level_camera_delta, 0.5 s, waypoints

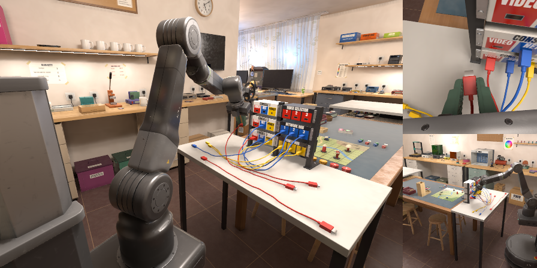R 209 246 963, 31 86 40, 78 1 -62, 19. Base. Camera 399, 0 30 95, 100 0 0

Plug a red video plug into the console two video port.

R542501492500529500481 B500500500
